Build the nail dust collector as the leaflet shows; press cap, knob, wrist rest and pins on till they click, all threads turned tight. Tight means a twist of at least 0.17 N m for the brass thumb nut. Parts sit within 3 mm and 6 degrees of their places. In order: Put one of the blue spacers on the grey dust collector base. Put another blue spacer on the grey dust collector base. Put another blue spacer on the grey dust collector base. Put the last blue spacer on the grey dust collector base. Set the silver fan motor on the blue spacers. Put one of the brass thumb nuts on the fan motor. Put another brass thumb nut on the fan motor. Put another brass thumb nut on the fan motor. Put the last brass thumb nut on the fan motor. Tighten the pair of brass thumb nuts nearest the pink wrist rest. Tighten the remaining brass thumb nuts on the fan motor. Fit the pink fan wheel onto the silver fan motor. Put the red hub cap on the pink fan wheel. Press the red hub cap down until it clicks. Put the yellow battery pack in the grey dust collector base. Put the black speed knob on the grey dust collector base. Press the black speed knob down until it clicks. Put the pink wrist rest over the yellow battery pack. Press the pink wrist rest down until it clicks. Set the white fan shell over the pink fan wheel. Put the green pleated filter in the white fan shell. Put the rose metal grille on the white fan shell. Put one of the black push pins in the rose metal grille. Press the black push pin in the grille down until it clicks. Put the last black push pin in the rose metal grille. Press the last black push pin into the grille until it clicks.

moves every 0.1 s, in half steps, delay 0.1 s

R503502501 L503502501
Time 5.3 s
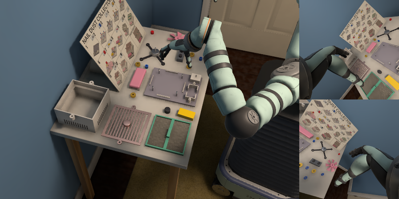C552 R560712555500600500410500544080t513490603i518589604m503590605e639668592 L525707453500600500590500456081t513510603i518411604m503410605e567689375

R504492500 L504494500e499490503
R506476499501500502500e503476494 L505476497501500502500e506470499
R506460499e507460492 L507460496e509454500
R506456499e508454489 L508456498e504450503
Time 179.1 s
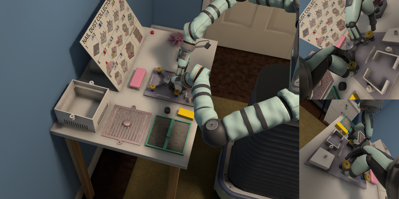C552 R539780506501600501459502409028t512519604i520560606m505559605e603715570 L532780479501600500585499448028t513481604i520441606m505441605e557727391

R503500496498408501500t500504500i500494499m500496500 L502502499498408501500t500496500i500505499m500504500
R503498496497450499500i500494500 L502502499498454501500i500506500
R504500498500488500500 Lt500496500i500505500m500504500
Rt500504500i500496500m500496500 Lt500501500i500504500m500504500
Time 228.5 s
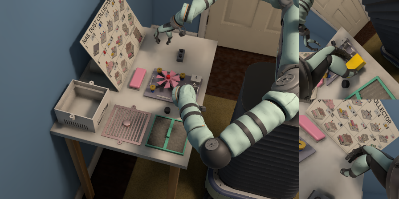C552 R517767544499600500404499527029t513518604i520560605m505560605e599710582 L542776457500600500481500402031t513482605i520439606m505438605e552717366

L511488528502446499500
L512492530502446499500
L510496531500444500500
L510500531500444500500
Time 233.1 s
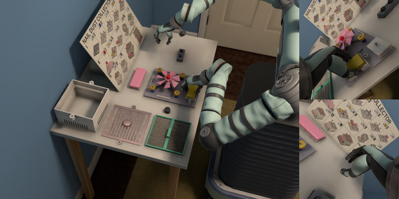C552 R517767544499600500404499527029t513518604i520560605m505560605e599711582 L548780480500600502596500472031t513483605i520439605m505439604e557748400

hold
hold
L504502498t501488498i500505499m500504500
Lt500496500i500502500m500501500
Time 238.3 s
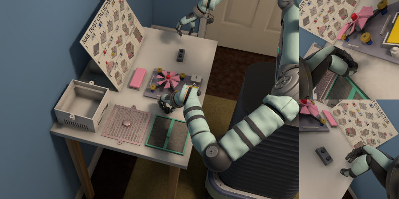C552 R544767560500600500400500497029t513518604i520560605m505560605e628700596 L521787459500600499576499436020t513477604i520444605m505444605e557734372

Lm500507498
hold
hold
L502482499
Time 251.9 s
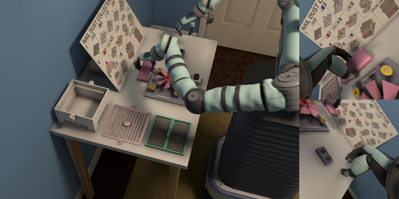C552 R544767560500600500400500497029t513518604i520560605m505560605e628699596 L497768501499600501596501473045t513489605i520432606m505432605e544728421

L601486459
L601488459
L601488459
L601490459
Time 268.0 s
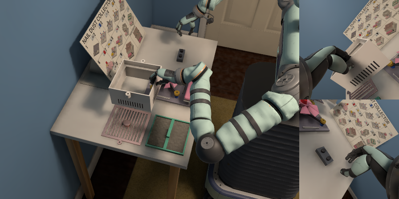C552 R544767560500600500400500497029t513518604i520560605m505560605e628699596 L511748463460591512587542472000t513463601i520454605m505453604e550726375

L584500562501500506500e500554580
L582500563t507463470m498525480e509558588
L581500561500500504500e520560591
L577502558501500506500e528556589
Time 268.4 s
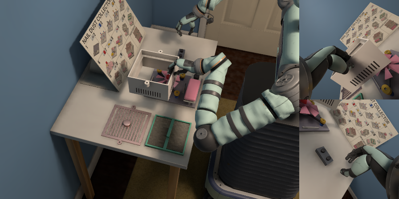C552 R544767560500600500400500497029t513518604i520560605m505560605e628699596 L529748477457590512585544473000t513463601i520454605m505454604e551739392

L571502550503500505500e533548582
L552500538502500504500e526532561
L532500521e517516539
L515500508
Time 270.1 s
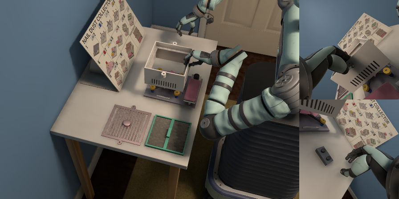C552 R544767560500600500400500497029t513518604i520560605m505560605e628700596 L543748488455588513584547473000t513463601i519454605m505454604e559750411

L503508496
L504518498499502503500
L504534498
L503548496e493492483
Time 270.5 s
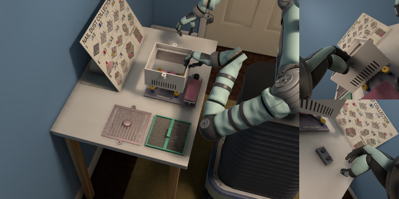C552 R544767560500600500400500497029t513518604i520560605m505560605e628700596 L543751488454588513584548472000t513463601i519454605m505454604e559750410

L501554497501500502500e493492483
L501552497e493494488
L503542496t505463472i494527482m498525479e495496491
L504532498
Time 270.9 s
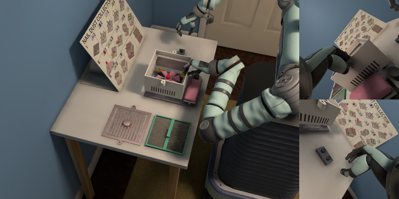C552 R544767560500600500400500497029t513518604i520560605m505560605e628700596 L543762488454588513583548473000t513463601i519454605m505454604e558749407

L502522499
L501518497
L501514497
L501512497
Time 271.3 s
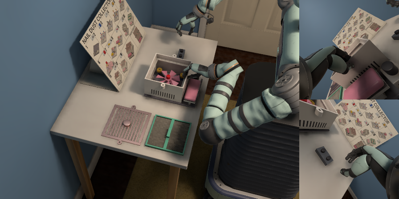C552 R544767560500600500400500497029t513518604i520560605m505560605e628699596 L543767488454588513583548473000t513463601i520454604m505454604e558749406

hold
hold
L502502499
hold
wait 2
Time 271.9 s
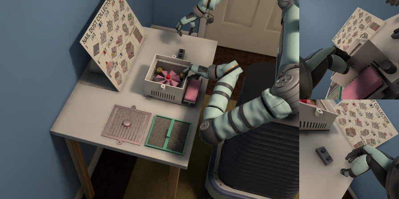C552 R544767560500600500400500497029t513518604i520560605m505560605e628700596 L543768488454588513583548473000t513463601i520454604m505454604e558750405

L501502497500500500500t502479489i497515493m499515491
L501500497t500501500i500501500m500501500
Li500499500m500499500
Lt500501500i500499500m500499500
L502500499t500501499i500498499m500498499
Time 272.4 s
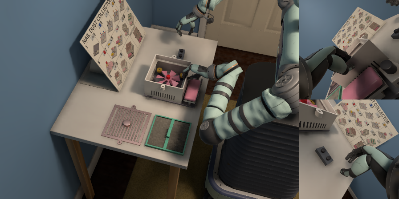C552 R544767560500600500400500497029t513518604i520560605m505560605e628700596 L543768488454588513584547473001t513466602i520451605m505451605e558750405

L502498499t500502499i500498499m500498499
L501492497t499511501i500491500m500491500
L501486497t499514502i500490500m500491500
L501478497t500511503i500494501m500494501e496494505
L504472498t500505502e495494507
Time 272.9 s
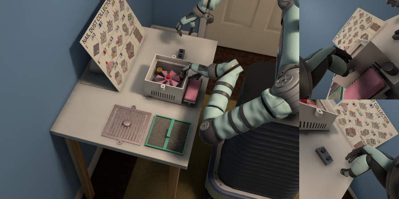C552 R544767560500600500400500497029t513518604i520560605m505560605e628700596 L543766488454588513583548473016t513474603i520444605m505445604e558750406

L502476499
L501486497
L501494497
hold
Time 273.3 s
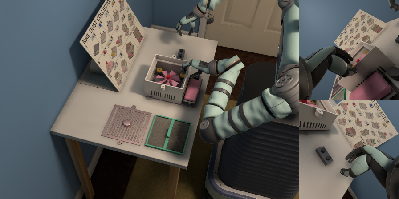C552 R544767560500600500400500497029t513518604i520560605m505560605e628700596 L543761488454588513584548473024t513479604i520442605m505443605e558749407

L502500499
hold
L501498497t500501500i500499500m500499500
L499482494500500496500
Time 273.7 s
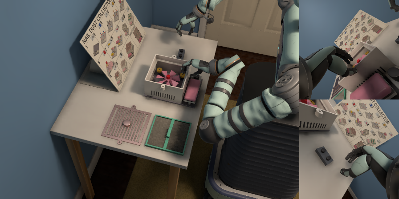C552 R544767560500600500400500497029t513518604i520560605m505560605e628700596 L543760488454588513583548473024t513479605i520443605m505443605e558749407

L495468482498500492500
L483480448497498486500e496492459
L468502412494498481500e490478414
L463518395493498479500e490464389
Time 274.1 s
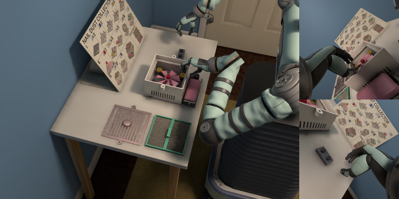C552 R544767560500600500400500497029t513518604i520560605m505560605e628699596 L541756483460591512587542472025t513479604i520442605m505442605e558749403

L461526391495498478500e494450380
L460530392495498478500e503438380
L461530394493496479500e513430386
L462530393493496479500e521422393
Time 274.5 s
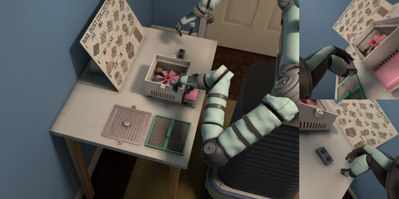C552 R544767560500600500400500497029t513518604i520560605m505560605e628700596 L533761460476597507592525471025t513480604i520442605m505442605e557739376

L462532393495498478500
L464540401495498478500
L469546417494498481500
L480544447495498487500
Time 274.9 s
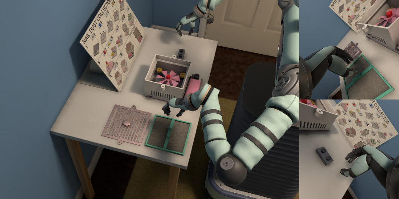C552 R544767560500600500400500497029t513518604i520560605m505560605e628699596 L525768437492600502596508472025t513480604i520442605m505442605e564723355

L491534475498498492500
L498520492500500496500
hold
hold
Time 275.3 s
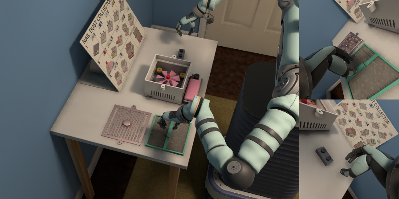C552 R544767560500600500400500497029t513518604i520560605m505560605e628700596 L522776429500600500596500473025t513480604i520442605m505442605e567721352

hold
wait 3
L503502501
hold
hold
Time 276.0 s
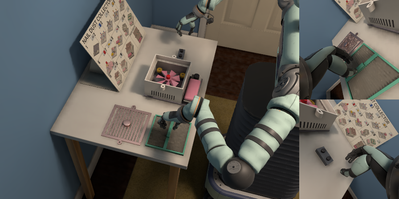C552 R544767560500600500400500497029t513518604i520560605m505560605e628699596 L522776429500600500596500473025t513480604i520442605m505442605e567721352

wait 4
L500524500
L499544498498500501500t500497500i500503500m500502500
L501544497i500502500m500501500
L502534499t500493498i500504499m500503499
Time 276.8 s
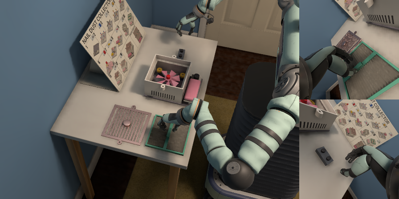C552 R544767560500600500400500497029t513518604i520560605m505560605e628700596 L522780429500600500596500473025t513479605i520442605m505442605e567724353

L502520499500500500500t500499500i500501500m500501500
Lt500497500i500502500m500502500
Lt500501501
Lt500499500
Lt500495498i499504499m500503499
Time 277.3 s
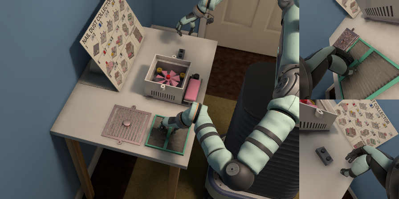C552 R544767560500600500400500497029t513518604i520560605m505560605e628699596 L522785429500600500596500473017t513475604i520446605m505445605e568726353

Lt500496500i500505500m500504500
hold
Li500503501m500503501
Lt500503500i500498500m500504500
Lm500505500
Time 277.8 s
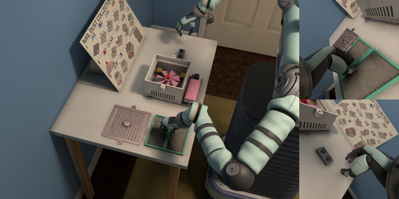C552 R544767560500600500400500497029t513518604i520560605m505560605e628699596 L522785429500600500596500473010t513472604i520449606m505449605e568726353

Lt500499500i500500499m500501500
Lt500494499i500505499m500501499
Lt501489498i499507499m500502499
Lt501488497i499507499m500504498
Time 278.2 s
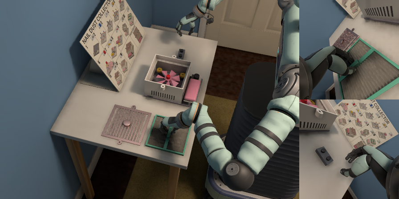C552 R544767560500600500400500497029t513518604i520560605m505560605e628700596 L522785429500600499596500473011t513473604i520449605m505451605e568726353

Lm500505498
Li499507498m500506497
hold
hold
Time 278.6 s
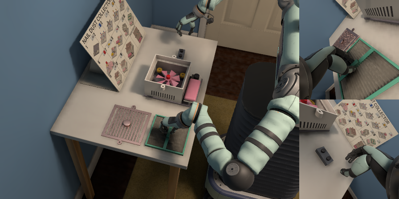C552 R544767560500600500400500497029t513518604i520560605m505560605e628700596 L522785429500600500596500473008t513471604i520451606m506451605e568726353

L502484499
L502464499
L502438499
L501416502e480442493
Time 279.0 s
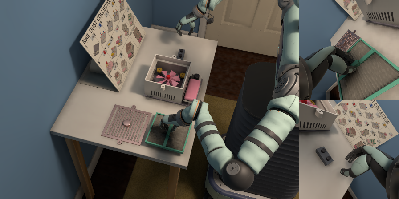C552 R544767560500600500400500497029t513518604i520560605m505560605e628700596 L522779429500600499596500473007t513472605i520452605m506451605e568724353

L500406509
L502408520
L502422542t501489496m499504498
L500440564
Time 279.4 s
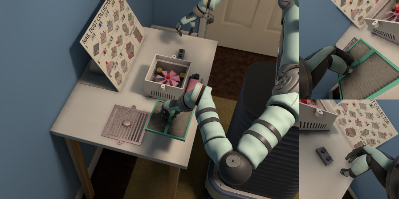C552 R544767560500600500400500497029t513518604i520560605m505560605e628699596 L522759433500600500596500473007t513472605i520452605m506451605e563713353

L501466581
L502486592
L502496597
L503500598
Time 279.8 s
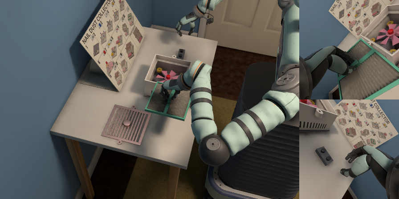C552 R544767560500600500400500497029t513518604i520560605m505560605e628699596 L522752451500600499596500473007t512471604i520452605m505451605e551715368

L502502597
L504502596
L504502596
L503504594
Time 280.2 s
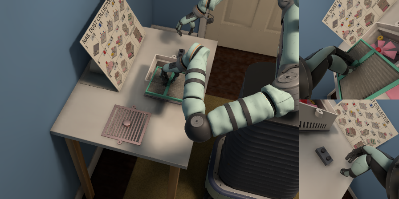C552 R544767560500600500400500497029t513518604i520560605m505560605e628699596 L522752473500600499596500473007t512471604i520452605m505451605e542719390

L501508590
L501512581
L502514554
L502516529
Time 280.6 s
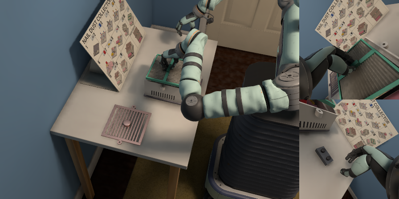C552 R544767560500600500400500497029t513518604i520560605m505560605e628699596 L522754491500600499596500473007t512471604i520452605m505451605e540720410

L500510509
hold
L501502497
L501502497500502500500
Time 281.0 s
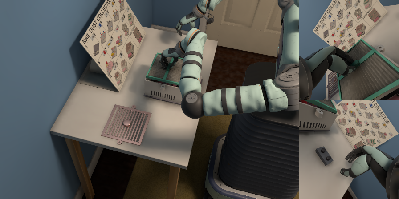C552 R544767560500600500400500497029t513518604i520560605m505560605e628699596 L522756495500600499596500473007t512471604i520452605m505451605e541721414

hold
L501500497
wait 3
L502500495
Lt503489497m500504499
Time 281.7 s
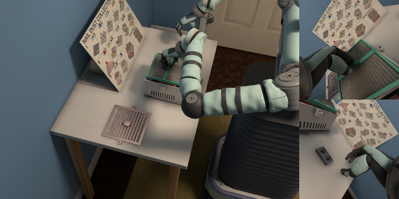C552 R544767560500600500400500497029t513518604i520560605m505560605e628699596 L522756495500600499596500472007t512471604i520452605m505451605e541721414

hold
hold
hold
hold
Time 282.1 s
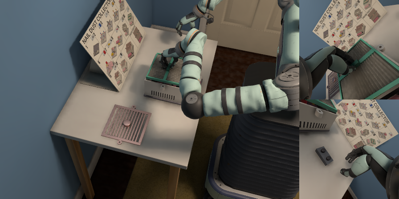C552 R544767560500600500400500497029t513518604i520560605m505560605e628699596 L522756494500600499596500472008t513471604i520452606m505451605e541721413

hold
L502500499502498504500
L504502498506496506500
L504504498506496506500
L501508497
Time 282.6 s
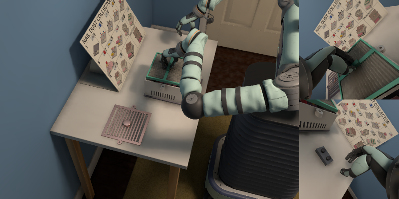C552 R544767560500600500400500497029t513518604i520560605m505560605e628699596 L522756495498600501596502474008t513471604i520452606m505451605e541722413

L501512497501500502500
L502514499
L504512498
L503512496
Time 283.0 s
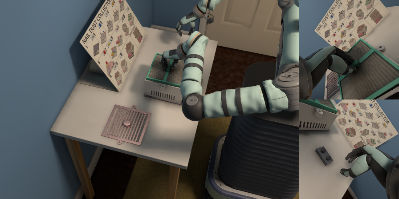C552 R544767560500600500400500497029t513518604i520560605m505560605e628699596 L522758495496600502597504474008t513471604i520452606m505451605e541723413

L501512497
L501512497
L501512497t501490497i498507497
L501512497
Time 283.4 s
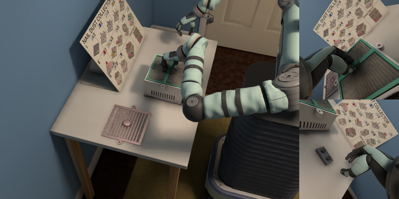C552 R544767560500600500400500497029t513518604i520560605m505560605e628699596 L522760495496600502597504474008t513471604i520452606m505451605e542725412

L501512497
L502512499
L502512499
hold
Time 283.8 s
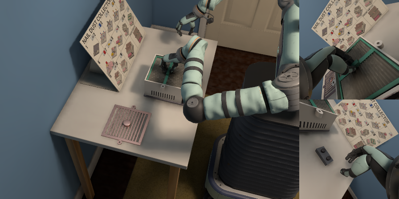C552 R544767560500600500400500497029t513518604i520560605m505560605e628699596 L522763495496600502597504475008t513472604i519452605m505451605e543726412

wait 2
Lt501494498i500504499m500502499
Lt500499500i500501500m500501500
L501500497t500501500i500499500m500499500
L501498497t500502500i499498500m500498500
Lt500502500i500498500m500497500
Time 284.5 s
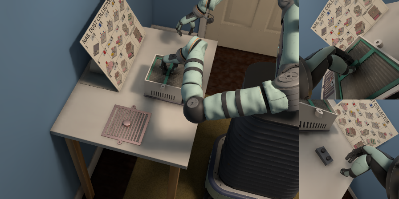C552 R544767560500600500400500497029t513518604i520560605m505560605e628699596 L522764495496600502597504474010t512473605i520451606m506450606e543726412

L503498496t500502500i500497500m500497500
L503496496t500507500i500492500m500492500
L502492499t500506500
L502486499
